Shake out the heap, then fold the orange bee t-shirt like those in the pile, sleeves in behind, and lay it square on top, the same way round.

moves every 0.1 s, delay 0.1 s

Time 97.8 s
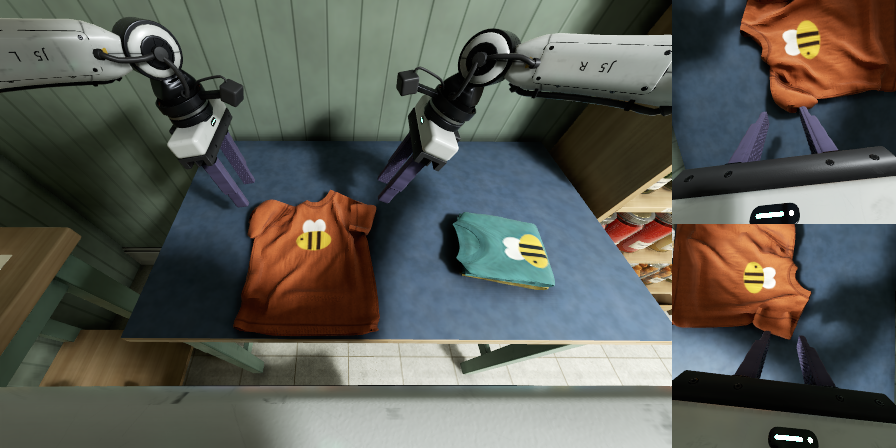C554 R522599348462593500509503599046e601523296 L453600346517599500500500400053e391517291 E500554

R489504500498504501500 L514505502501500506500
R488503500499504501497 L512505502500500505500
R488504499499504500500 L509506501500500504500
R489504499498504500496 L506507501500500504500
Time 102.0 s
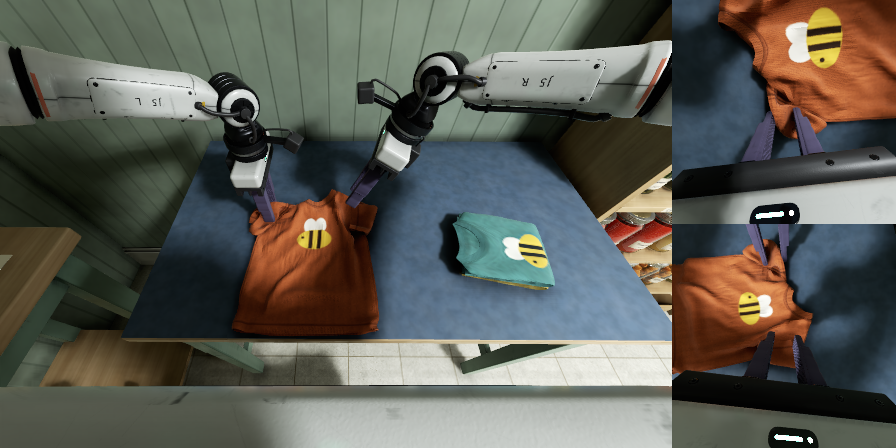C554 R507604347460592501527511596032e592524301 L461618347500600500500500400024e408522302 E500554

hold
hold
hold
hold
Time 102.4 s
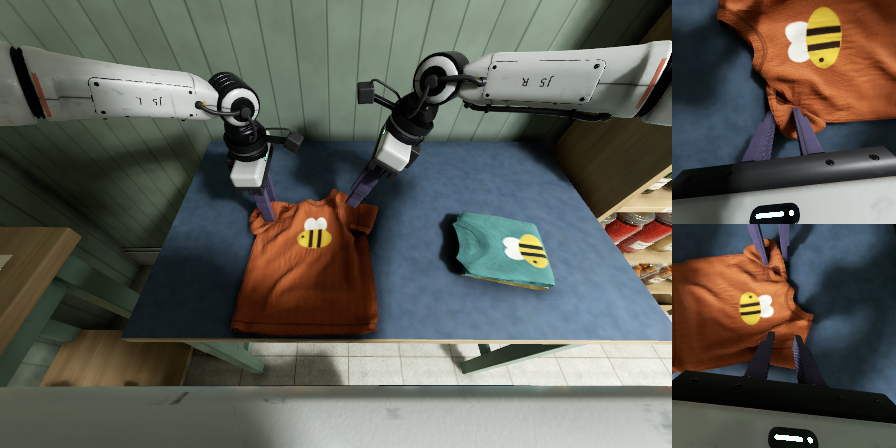C554 R507604347460592501527511596032e592524301 L460618348501600500500500400032e408522302 E500554

hold
hold
hold
hold
hold
hold
L500502499
hold
L500503499
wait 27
L499502499500500500490
L499502499500500500490
L500503500500500500490
hold
hold
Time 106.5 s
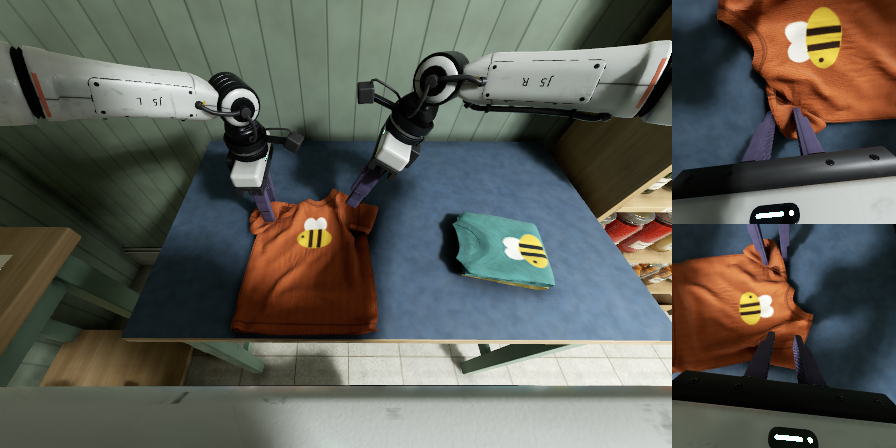C554 R507604347460592501527511596032e592524301 L461618348500600500500500400032e408522302 E500554

hold
hold
hold
L499503500501500500496
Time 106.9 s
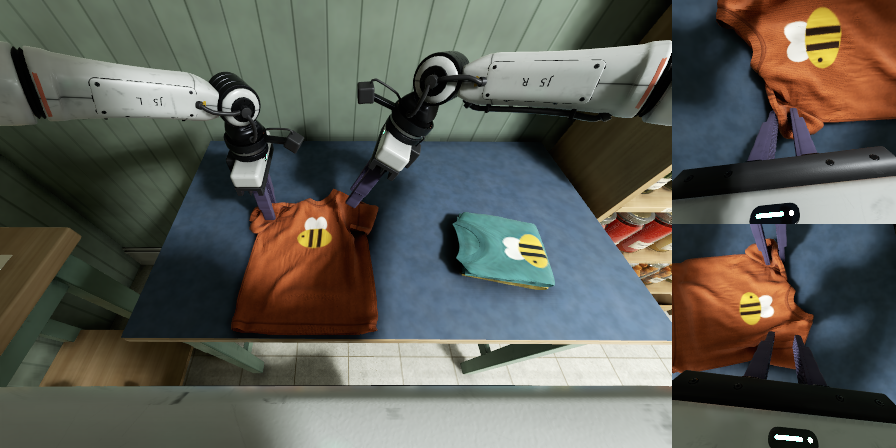C554 R507604347460592501527511596032e592524301 L461618347500600500500500400022e408522302 E500554

hold
L500502500
hold
hold
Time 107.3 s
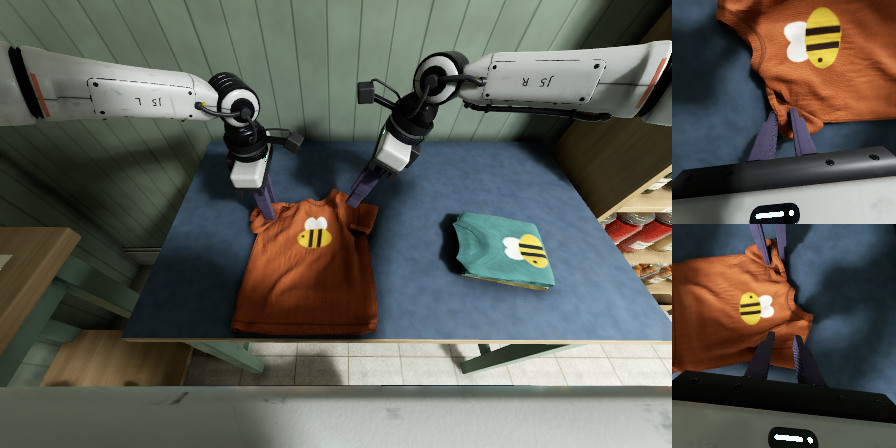C554 R507604347460592501527511596032e592524301 L461618347500600500500500400018e408522301 E500554

L499503500
L499503501500500500492
hold
L500503500500500500497
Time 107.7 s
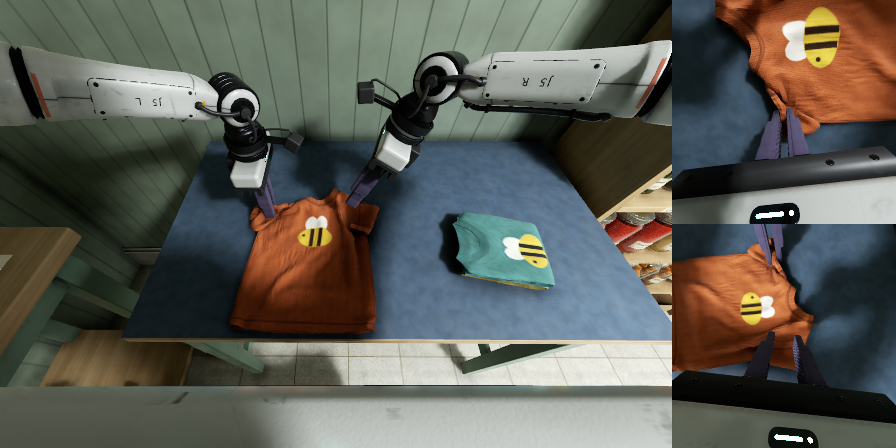C554 R507604347460592501527511596032e592524301 L461618347500600500500500400010e408522302 E500554

hold
L499502500500500500495
hold
hold
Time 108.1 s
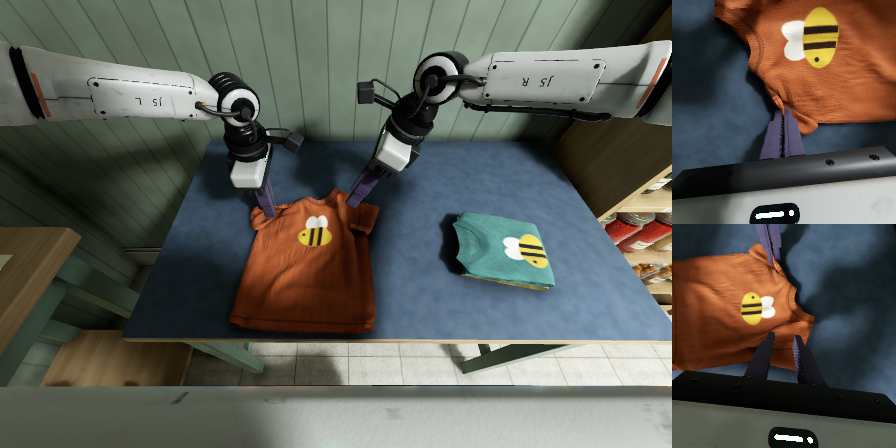C554 R507604347460592501527511596032e592524301 L460618347500600500500500400003e408522301 E500554

L500503500
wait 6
L499502500
hold
hold
L499499500
L499497501500500499500
L498496501501501498500
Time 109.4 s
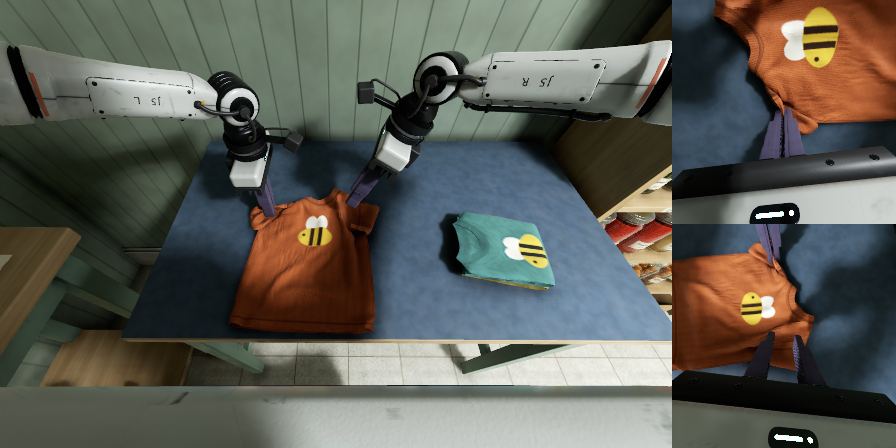C554 R507604347460592501527511596032e592524301 L460617347501600500500500400003e408522301 E500554

L498494501501501497500
L497494502500500496500
L495496502500500495500
L494498502500500494500
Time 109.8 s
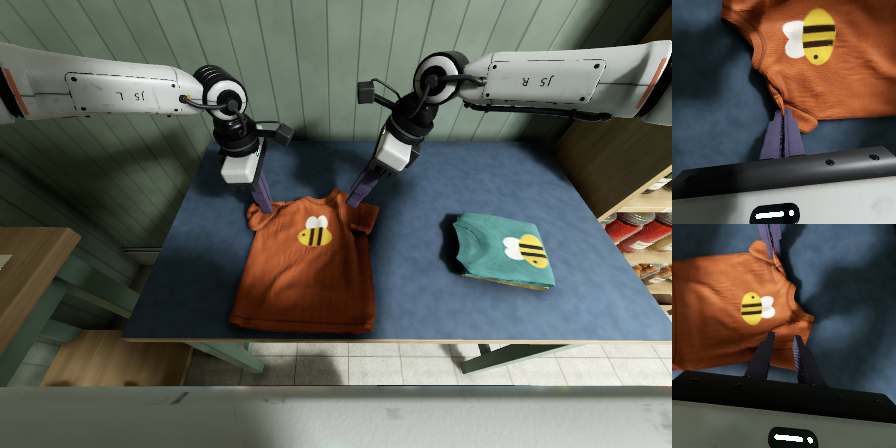C554 R507604347460592501527511596032e592524301 L459615348506600501499501400003e404522300 E500554

L493498502500500493500
L492498502500500492500
L491498502500500491500
L491498502500500490500
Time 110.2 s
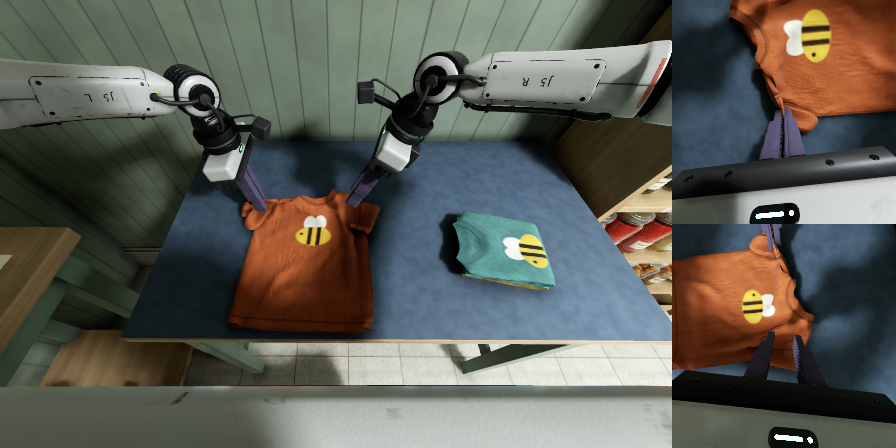C554 R507604347460592501527511596032e592524301 L456614349517599501499501400003e397524296 E500554

L491498502500500491500
L492499501499500492500
L494499501500500493500
L495499501500500495500
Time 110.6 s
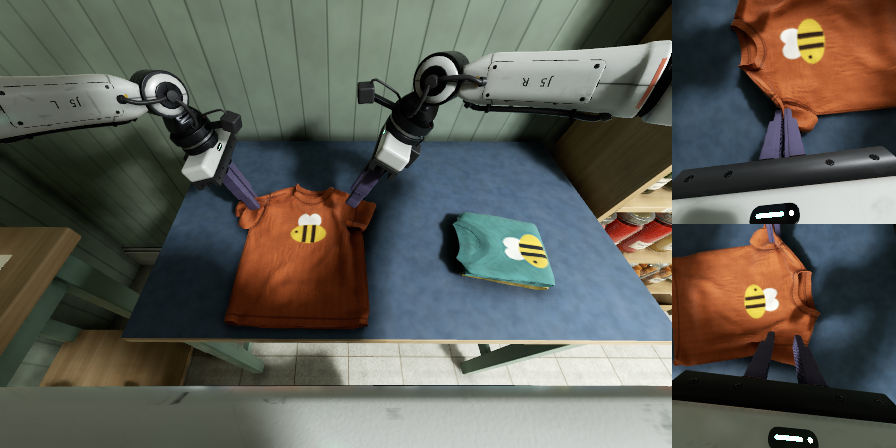C554 R507604347460592501527511596032e592524301 L452613349530595500500500400003e390527291 E500554

L497499501500500497500
L499500501
hold
hold
hold
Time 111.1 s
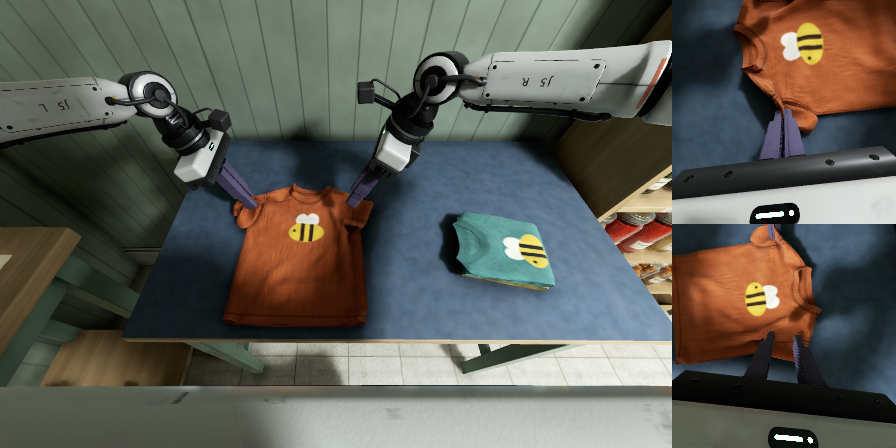C554 R507604347460592501527511596032e592524301 L451613350534594500500501400003e388529290 E500554

R498501500500500499500
R495502501500500497500
R492503502500500494500
R491504502500500492500
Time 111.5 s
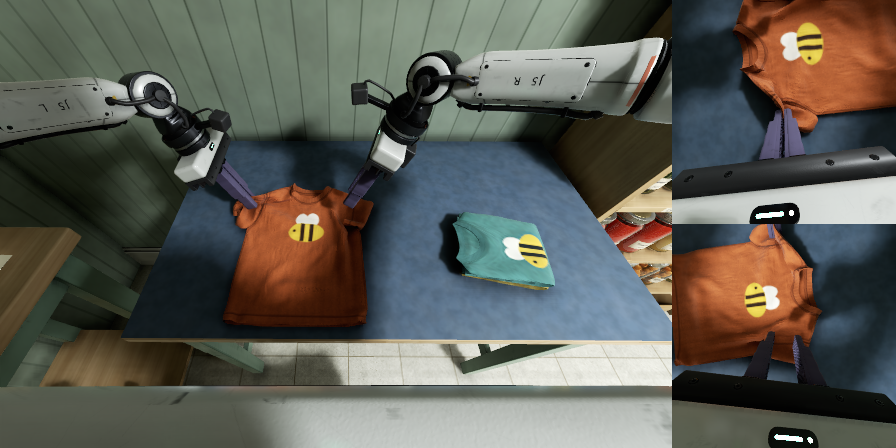C554 R506604347463593501528510596032e590524302 L451613350534594500500501400003e388529290 E500554

R489506502500500490500
R488507503500500489500
R488507503500500489500
R489507503500500490500
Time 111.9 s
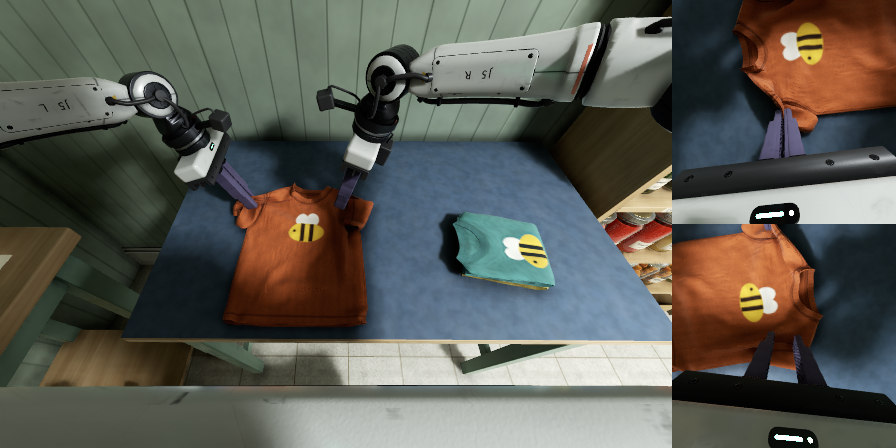C554 R501607348477597500529506596032e578522306 L451613350534594500500501400003e388529290 E500554

R492507502500500492500
R495508501500500493500
R497508500500500495500
R499508500500500497500
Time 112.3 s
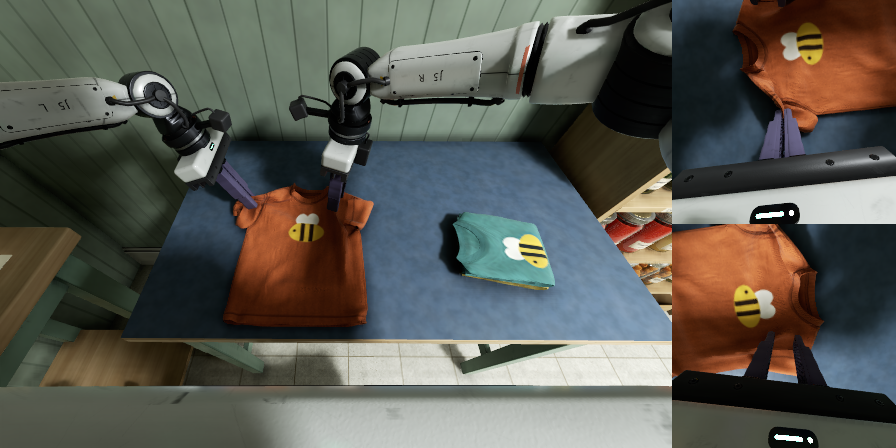C554 R498610349490599500529503596032e565522308 L451613350534594500499501400003e388529290 E500554

R500509500500500497500
R500510500
R500509500500500498500
R500508500500500498500
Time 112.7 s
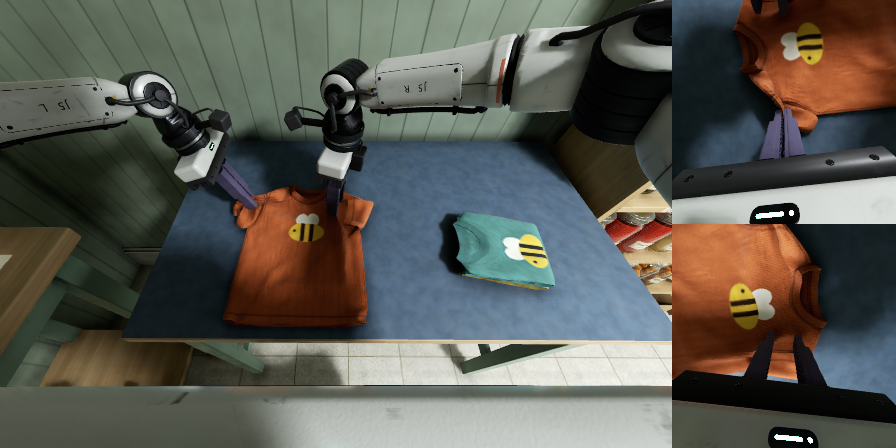C554 R498614349493600500529502596032e562524308 L451613350534594500500501400003e388529290 E500554

R500507500500500498500
R501505500500500498500
R502503499500500498500
R504501499500500498500
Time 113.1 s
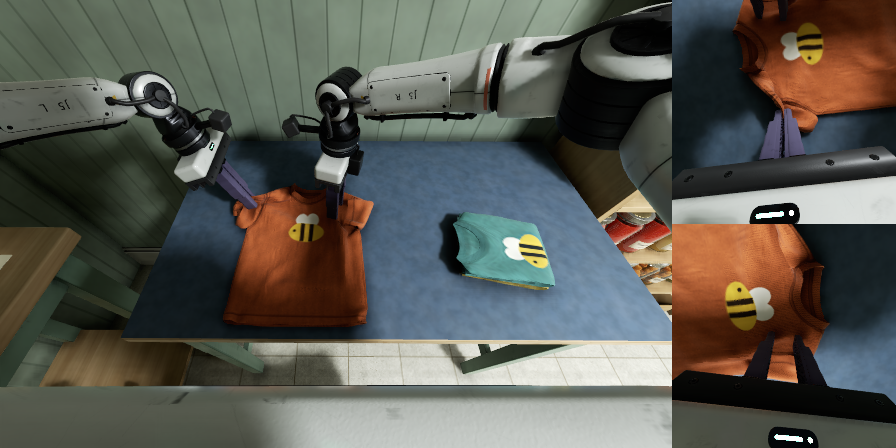C554 R498617349496600499529502596032e559525309 L451613350534594500500501400003e388529290 E500554

R505500499500500498497
R506500498
R507500497
R507500498
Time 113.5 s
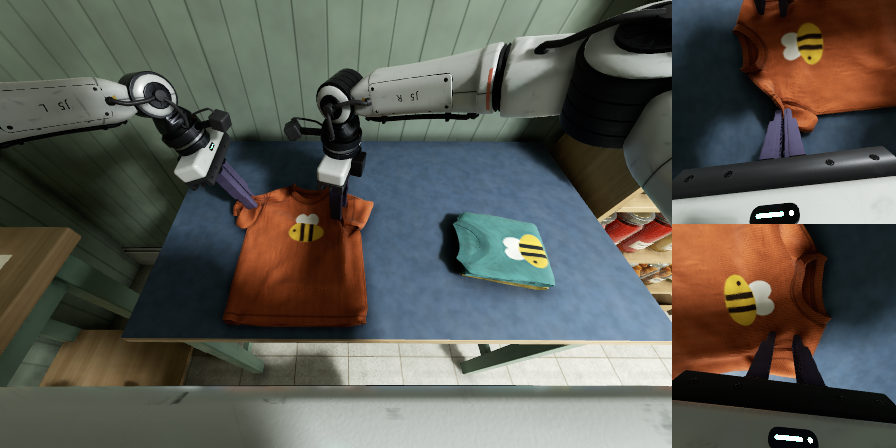C554 R500617348499600500529501596029e559525309 L451613350534594500500501400003e388529290 E500554

R508500497
R509500497
R510500497
R511500496
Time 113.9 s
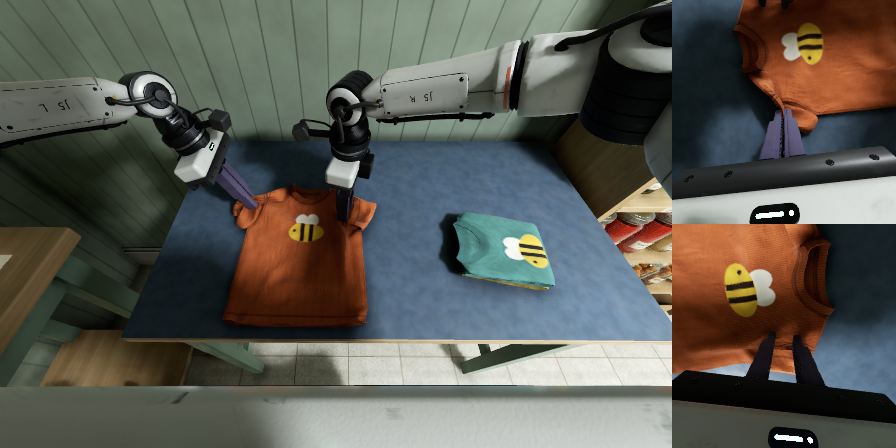C554 R504617347499600500530501596029e563524308 L451613350534594500500501400003e388529290 E500554

R511500496
R511500496500500499500
R512500496
R512500496
